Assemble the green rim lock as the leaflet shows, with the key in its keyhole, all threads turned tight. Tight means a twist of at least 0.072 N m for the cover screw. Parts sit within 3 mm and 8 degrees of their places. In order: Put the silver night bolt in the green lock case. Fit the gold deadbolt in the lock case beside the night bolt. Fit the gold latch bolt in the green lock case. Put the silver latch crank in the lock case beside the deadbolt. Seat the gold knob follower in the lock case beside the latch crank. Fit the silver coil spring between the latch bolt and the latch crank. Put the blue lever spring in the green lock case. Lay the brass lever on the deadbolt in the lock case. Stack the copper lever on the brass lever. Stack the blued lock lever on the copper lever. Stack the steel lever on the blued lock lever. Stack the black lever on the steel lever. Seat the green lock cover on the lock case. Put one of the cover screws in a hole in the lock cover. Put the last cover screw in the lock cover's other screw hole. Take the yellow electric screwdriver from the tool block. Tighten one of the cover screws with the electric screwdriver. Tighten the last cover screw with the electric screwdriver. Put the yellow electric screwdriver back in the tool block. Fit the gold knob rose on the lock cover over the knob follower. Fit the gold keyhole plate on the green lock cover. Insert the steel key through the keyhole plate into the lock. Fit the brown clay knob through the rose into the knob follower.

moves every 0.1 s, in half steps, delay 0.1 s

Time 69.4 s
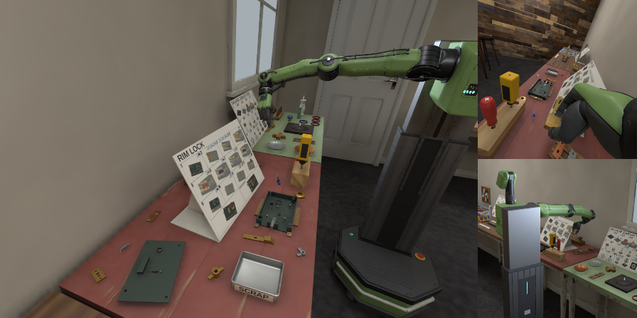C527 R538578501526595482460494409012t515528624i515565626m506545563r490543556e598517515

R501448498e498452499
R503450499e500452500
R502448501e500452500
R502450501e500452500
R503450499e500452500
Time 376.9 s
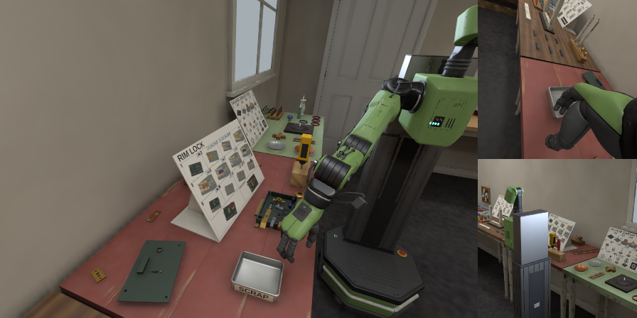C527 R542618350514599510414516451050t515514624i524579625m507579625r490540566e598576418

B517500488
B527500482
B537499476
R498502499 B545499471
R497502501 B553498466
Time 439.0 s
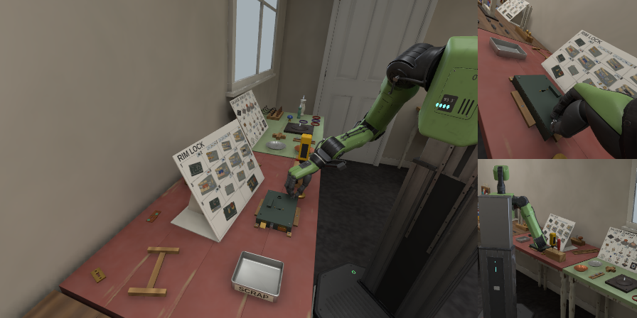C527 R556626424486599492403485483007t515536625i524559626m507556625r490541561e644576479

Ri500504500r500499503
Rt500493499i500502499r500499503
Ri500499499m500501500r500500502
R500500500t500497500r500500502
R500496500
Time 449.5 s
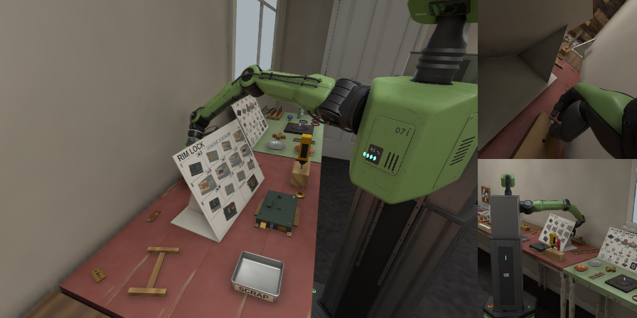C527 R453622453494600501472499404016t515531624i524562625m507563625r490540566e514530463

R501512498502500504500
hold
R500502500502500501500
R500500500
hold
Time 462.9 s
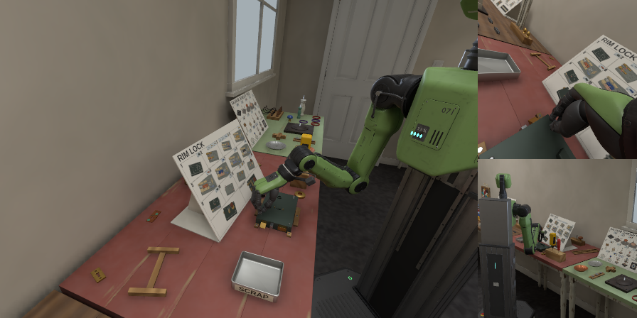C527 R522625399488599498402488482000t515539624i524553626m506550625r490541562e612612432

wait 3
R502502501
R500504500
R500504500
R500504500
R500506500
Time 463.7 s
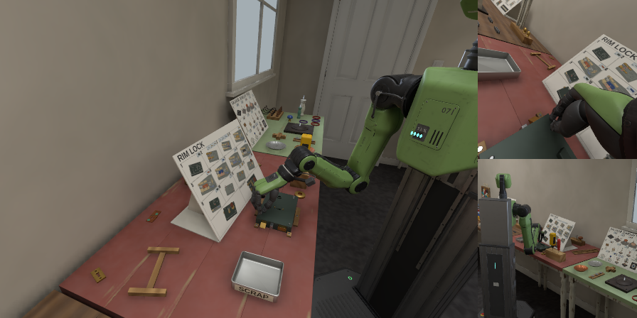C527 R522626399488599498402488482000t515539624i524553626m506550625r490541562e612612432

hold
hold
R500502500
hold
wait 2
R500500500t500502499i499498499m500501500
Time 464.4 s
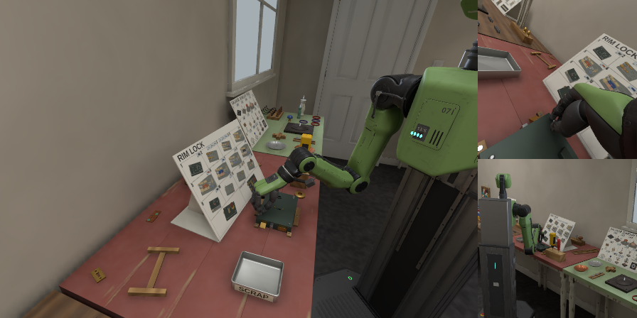C527 R522626399488599498402488482000t515539624i524553626m506550625r490541562e613612432

Rt500498499i500505500m500505500r500499501
Rt500494500i499505499m500510500r500499503
Rt500493500i500509500m500511500r500499504
Ri500506500m500508501
Rt500496501
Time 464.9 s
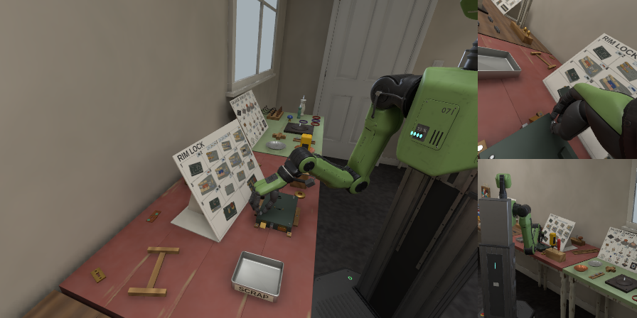C527 R522626399488599498402488482012t515534624i524561626m506561625r490540566e613612432

Rt500497501
Rt500497501i500500499
R500498500
R500496500
R500488500t500498500
R500478500t500501500
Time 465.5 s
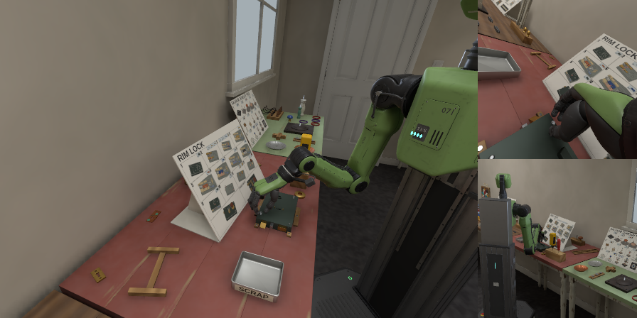C527 R522626399488599498402488482018t515530625i524563625m506563626r490540566e612612432

R500470500499502502500
R500468500
R500472500
hold
hold
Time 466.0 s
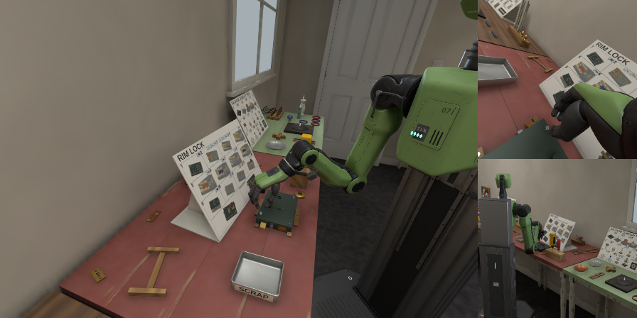C527 R522619399487599498402487484016t515531625i524563625m506563626r490540566e609612431

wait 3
Rt500499500i500502501
Rt499490502i500512503m500507501r500499505
Rt499475502i499526503m500519503r499502526
Rt500466500i499536499m499533502r497529550
Rt501467497i497527497m498534499r497557548
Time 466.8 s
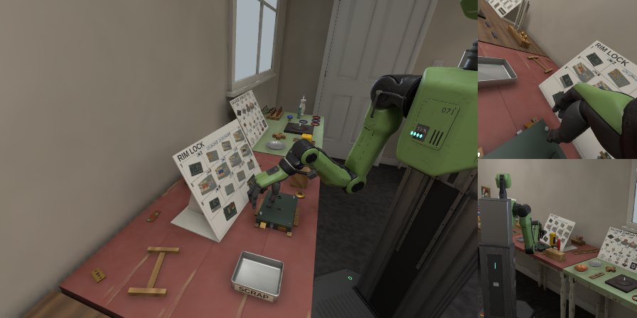C527 R522619399487599498402487483075t515503626i523595627m505589629r488553608e609612431

Ri497517496m498523497r499557527
Rm499512497r500533506
Rr500516498
Rr500510498
hold
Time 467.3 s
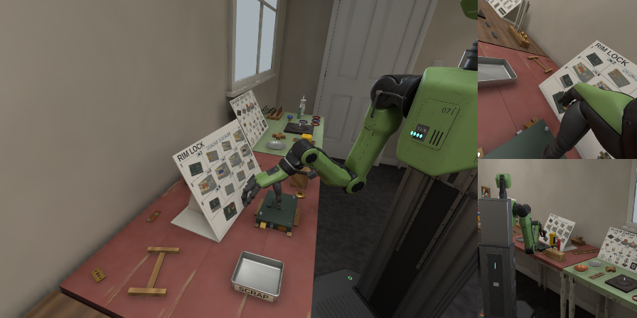C527 R522619399487599498402487483096t515488623i521605625m504607625r487604622e609612431

hold
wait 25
Rt500502501i500499500m500499500r500499500
R502500501t500515502i500491501m500491500r500491500
R504500505500502500500t500517501i500488500m500488500r500488500
R506500510498504499500i501490499m500488500r500489500
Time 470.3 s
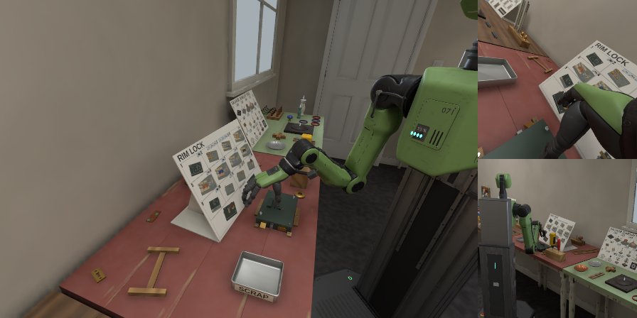C527 R523619400487599498402487484081t515500625i520595626m504599625r488599622e609612432

R508500514498506499500t500510499i501491499m500488500r500488500
R511502520496510500500i500494500m500488500r500489500
R520502530495514501500t500504500i500493500m500495500r500495500
R533504551493522500500t500502500i500498500m500501500r500496500
R546506572493528500500t500504500i500497500m500501500
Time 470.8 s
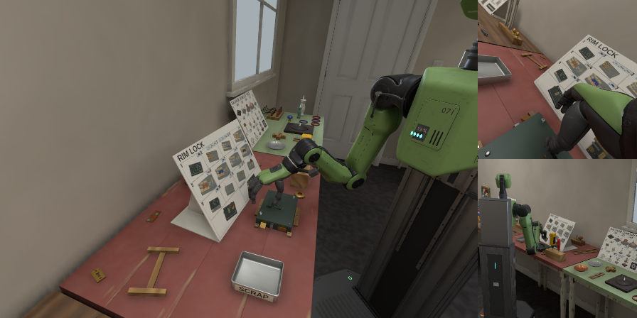C527 R527619407487599496401487496060t515510624i521584625m504586625r488586622e614611441

R554508584493530500500t499500500i500499500m500497500
R554508584493528500500
R551508580494526499500
R548508578498524496500
R545508574500520496500
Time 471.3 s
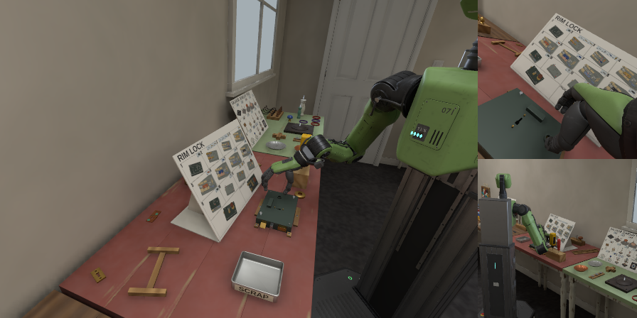C527 R540622428486599494403488520058t515510624i521583625m504584625r488584622e624594475

R542510572501516494500
R535512568504514493500
R528512564505510491500
R519512552507508492500
R511510536506504494500
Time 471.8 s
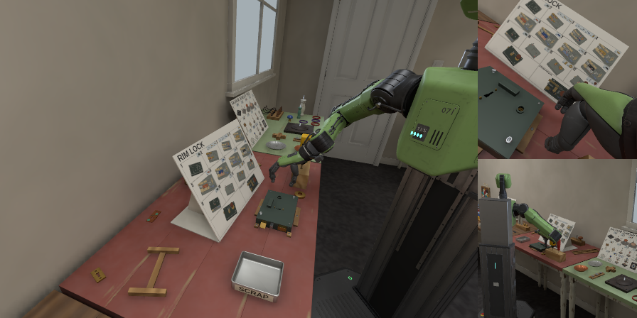C527 R548624444491600498405492530058t515510624i521583625m504583625r488584622e616564500

R505506519
hold
R502500501
hold
hold
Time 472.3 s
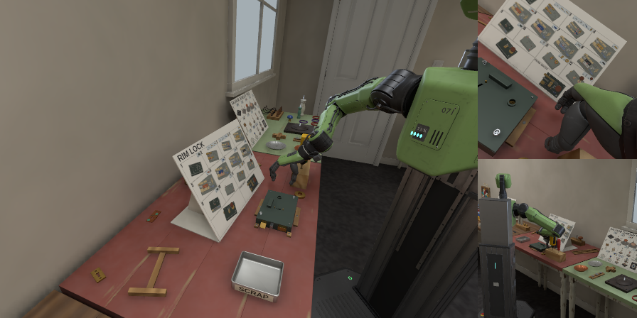C527 R549625447493600499405493531058t515510624i521583625m504583625r488584622e613558502

hold
R500494500e504502498
R500486500e504492498
R500474500e503480499
R500466500e501468498
R500456500e500458500
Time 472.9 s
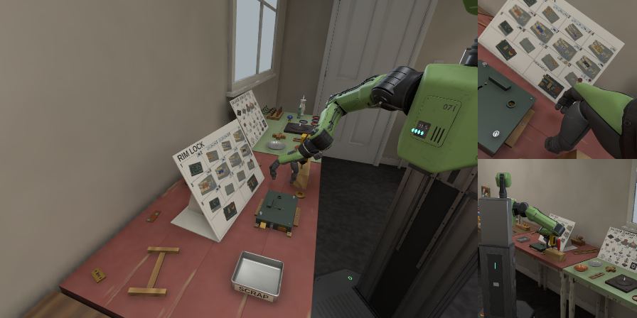C527 R549621447493600500405493531058t515510624i521583625m504583625r488584622e614554501

R500448500e492444502
R500440500e480428507
R500442500e483432506
R500446500e491442504
R500452500e500454500
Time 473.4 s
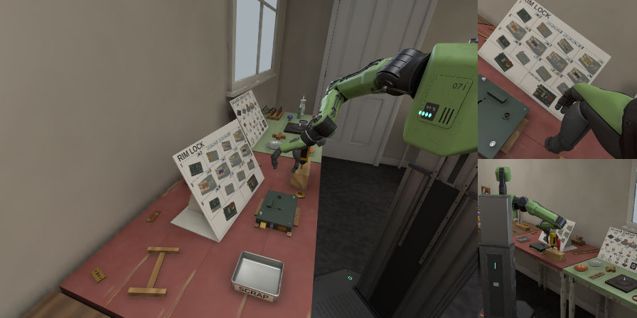C527 R549608447492600500405493530058t515510624i521583625m504583625r488584622e611538503

R500450500e497450501
R500450500e497452501
R500452500e500454500
R500452500e503456499
R500452500e503458499
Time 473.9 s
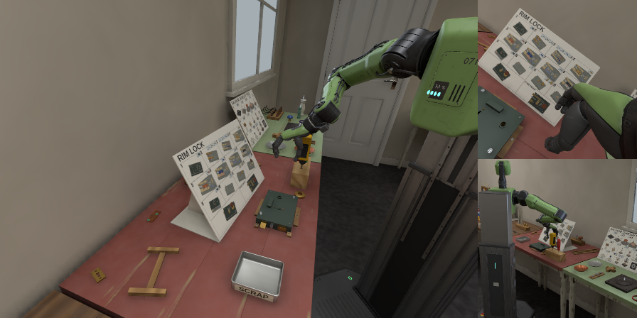C527 R549595447492600500405493531058t515510624i521583625m504583625r488584622e611526503

R500452500e503458499
R500452500e500452500
R500452500e501456498
R500452500e503456499
R498450499e497452501
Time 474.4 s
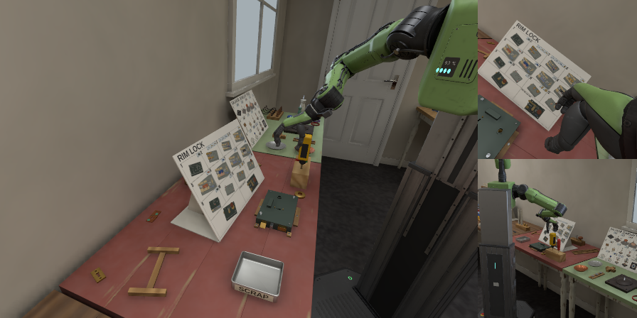C527 R549583447492600500405493531058t515510624i521583625m504583625r488584622e611514502

R498450499e495450501
R500452500e500454500
R500454500e504458498
R500458500e512468495
R500466500e522484490
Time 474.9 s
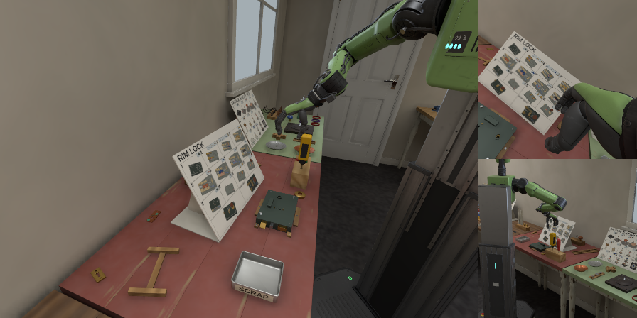C527 R549571447492600500405493531058t515510624i521583625m504583625r488584622e612502502

R500476500e516490493
R500486500e505492499
Re497496501
hold
R501498498
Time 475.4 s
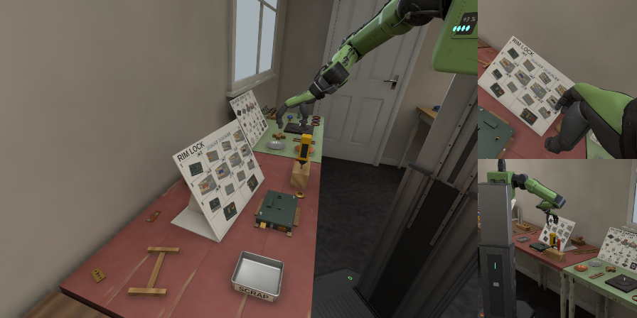C527 R549567447493600500405493531058t515510624i521583625m504583625r488584622e614500501

hold
R501498498
B496500500
B483500500
B467500499
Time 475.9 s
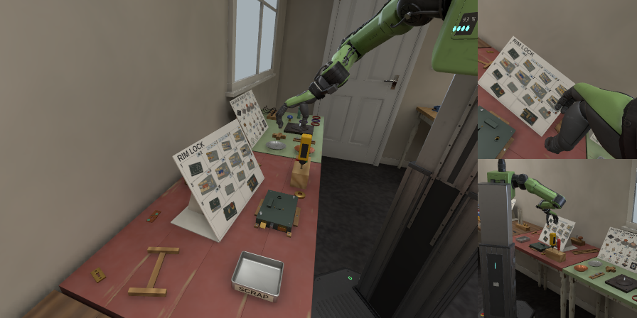C527 R550567447493600500405494530058t515510624i521583625m504584625r488584622e615500502

B455500497
B453500496
B461500497
B477500498
hold
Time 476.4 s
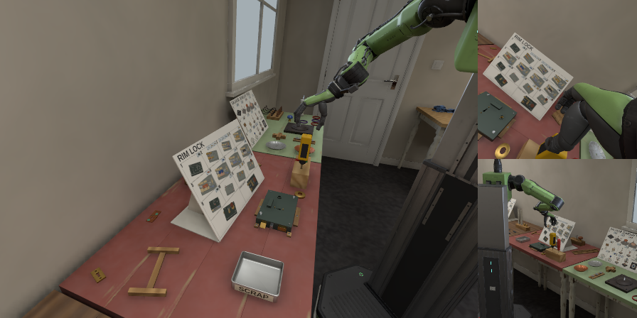C527 R570566454492600499405493530058t515510624i521583625m504583625r488584622e635500508

hold
hold
hold
hold
hold
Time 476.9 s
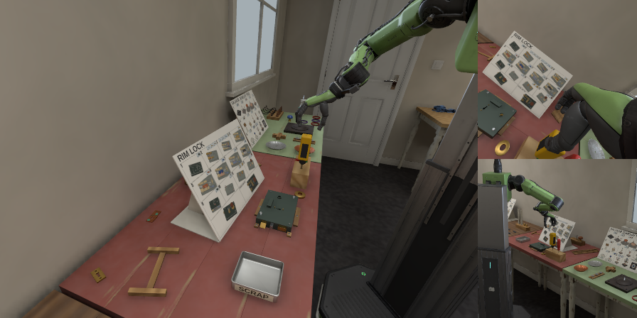C527 R569566454493600499405493531058t515510624i521583625m504583625r488584622e634500508

hold
R496502500
R499510509499500497500
R503518523
R505528535500498493500
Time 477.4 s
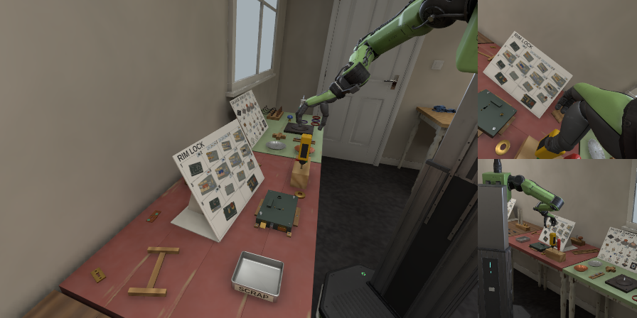C527 R569568455493600499405494530058t515510624i521583625m504583625r488584622e632496509

R504532541501498491500
R507526536503502490500
R509516528504504493500
R511510518
R507512508
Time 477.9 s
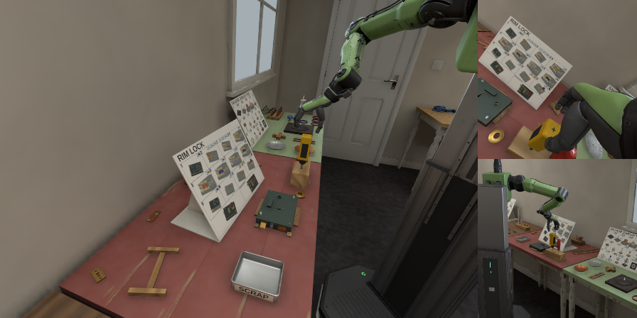C527 R571574463500600501405500531058t515510624i521583625m504583625r488584622e621484511

R503508502498500499500
hold
R498500499500500500500
hold
hold
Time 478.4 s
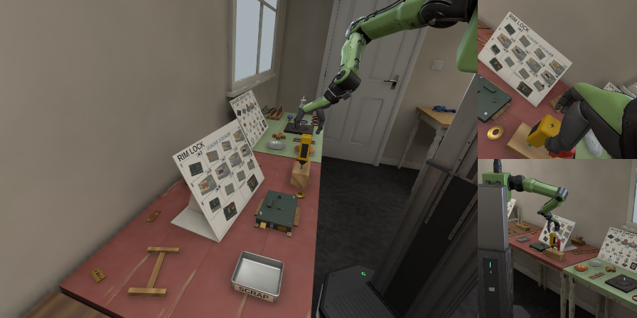C527 R571575464500600500405500531058t515510624i521583625m504583625r488584622e624486511

hold
hold
hold
R500504500e500504500
R501516498e500518500
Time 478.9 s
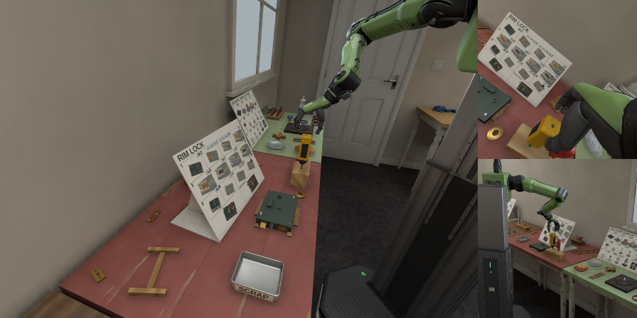C527 R571575464500600500405500531058t515510624i521583625m504583625r488584622e624486511

R501534498e502536501
R500550500e516560500
R500558500e534578497
R500554500e527572497
R499548497e514558499
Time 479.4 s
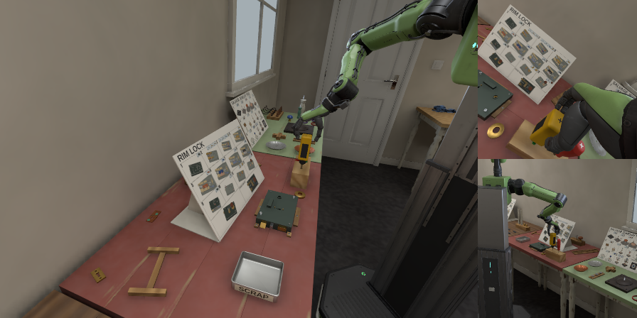C527 R572586464500600500405500531058t515510624i521583625m504583625r488584622e629501511

R499542497e495540501
R498532499e457506503
R498516499e460490502
Re481492501
hold
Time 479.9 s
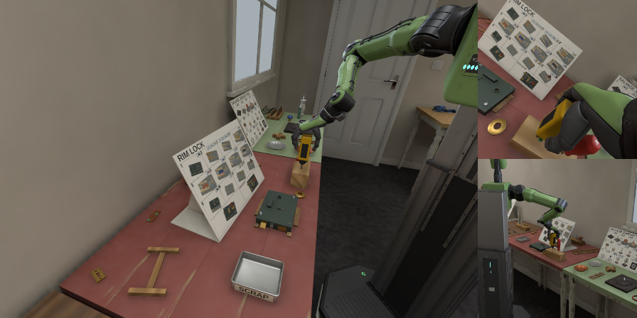C527 R571594464500600500405500531058t515510624i521583625m504583625r488584622e624504511

hold
hold
Rt500505500i500495500m500496500r500496500
Ri500494500m500495500r500495500
Rt500505500m500495500r500495500
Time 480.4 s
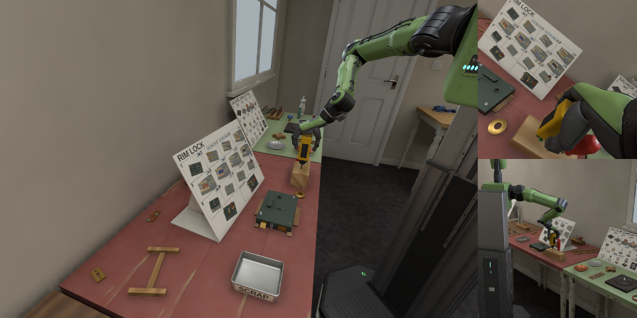C527 R571594464500600500405500531054t515513624i521581625m504581625r488582622e624505511

Rt500504500i500495500m500495500r500495500
Rt500504500i500495500m500495500r500495500
Rt500504500m500495500r500495500
Rt500503500i500496500m500495500r500495500
Rt500499500i500496500m500495500r500495500
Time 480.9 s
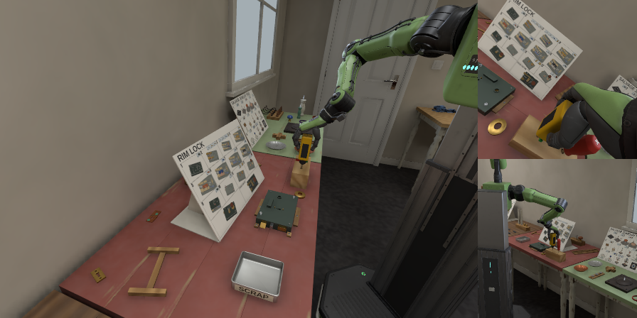C527 R571594464500600500405500531040t515518624i521573625m504573625r488573622e624505511

Rt501500500i500501500m500499500r500495500
Rt501514498i500495499m500498499
Rt502527494i499489498m500495498
Rt503534490i499482496m500491497r500495498
Ri499481495m500490497r500493498
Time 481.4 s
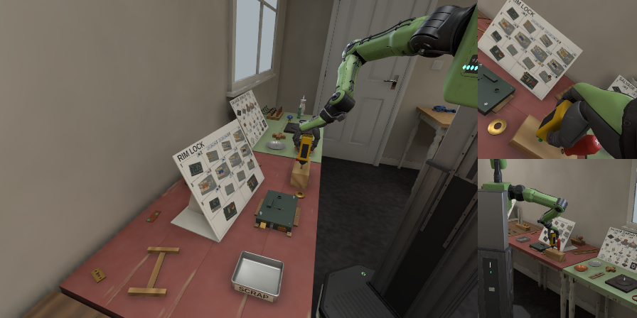C527 R571594464500600500405500531037t516521624i521573625m504573625r488570622e624505511

Rt502532489i500479494m500488496
Rr501495499
Rt501533489r501495499
hold
R500498500
R500490500e500490500
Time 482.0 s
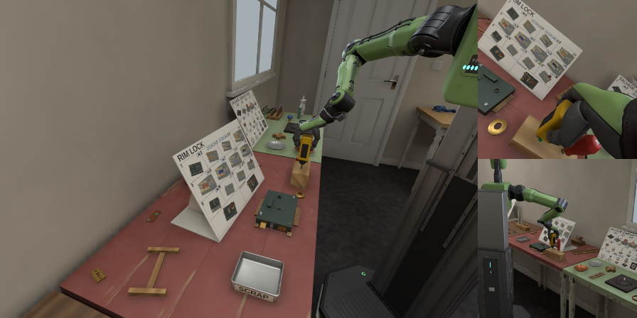C527 R571594464500600500405500531036t516521624i521572625m504572625r487568622e623504511

R500476500e504478500
R500456500e491452499
R501444498e469428498
R501436498t500533489m501489497e452414495
R501442498e467428497
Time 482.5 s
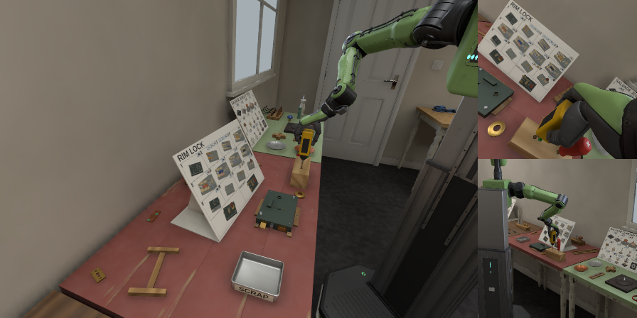C527 R571583464501600501405501532036t516521624i521572625m504572625r487568622e619491511

R500448500e487442499
R502454501e506458501
R503462502e542486503
R503478499e549510503
Re527512502
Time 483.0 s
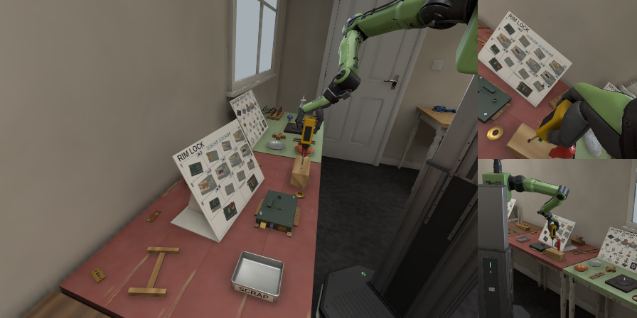C527 R571573464501600500405501532036t516521624i521572625m504572625r488568622e624483511

hold
hold
Rt499533489
hold
R503494499500502500500
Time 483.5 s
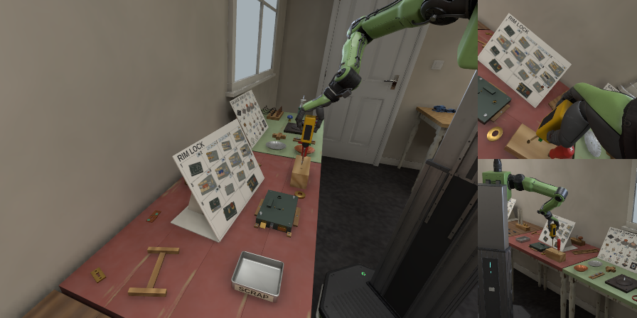C527 R571573464500600500405500531036t515521624i521572625m504572625r487569622e624484511

R501492498
R498488499500504500500
R498484499500506500500
R501482498500510500500e429450487
R505480499502514501500e423450481
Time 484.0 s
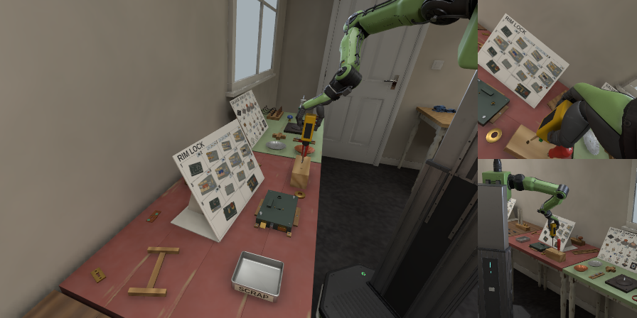C527 R571571464500600500406500535036t514521624i521572625m504572626r487569622e614476510

R519478504503520502500e452474487
R532476512507526504500
R545482519507528504500e557538514
R548490516506526501500e608574520
R542498510504522500500e609576514
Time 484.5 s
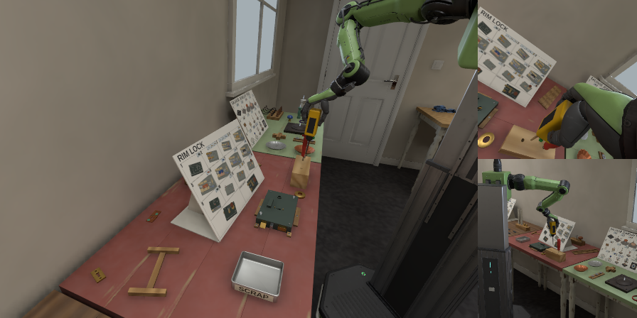C527 R579566467498600505417496555036t514521624i521572625m504572626r487569622e619479511

R529500505501516498500e569556500
R512500500501508498500e535526499
Re514512499
hold
hold
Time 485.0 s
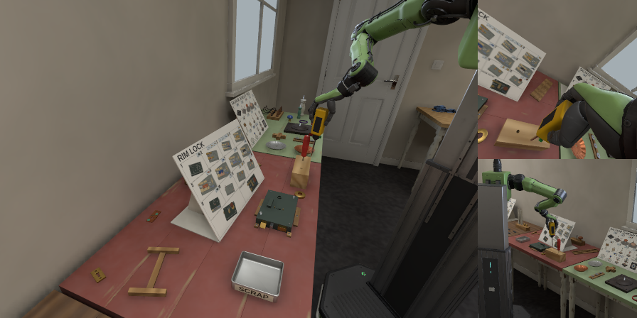C527 R582566468499600506421496561036t514521624i521572625m504572626r487569622e629487511

Rt502533489r501494498
R503498499
B500500502
B500500510
B500500525
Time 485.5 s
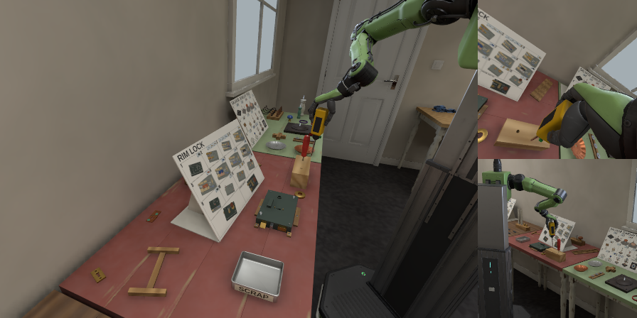C527 R582566467499600506420496560036t515521624i521572625m504572626r488569622e628486511

R500498496 B501500542
B501500556
R499500495 B502500566
B502500573
R499498497 B502500577
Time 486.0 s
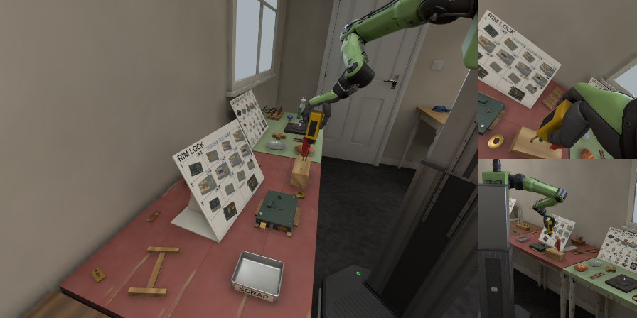C527 R570566451498600505411496546036t515521624i521572625m504572626r488569622e607488501

B501500577
B501500574
B502500567
B502500557
B501500544
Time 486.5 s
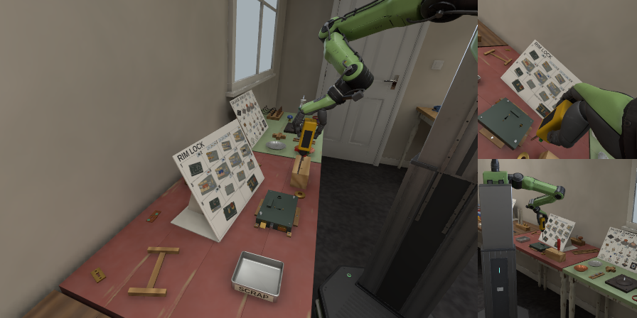C527 R557566421497600505402496520036t515521624i521572625m504572626r488569622e582488482

R502498501 B500500529
B500500513
R504498505
hold
hold
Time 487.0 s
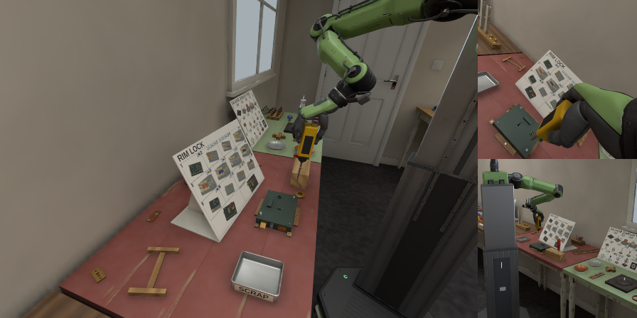C527 R556566416496600505401496514036t515521624i521572625m504572626r488569622e576487477

hold
hold
hold
R500500504499506502500
R497504510496514502500
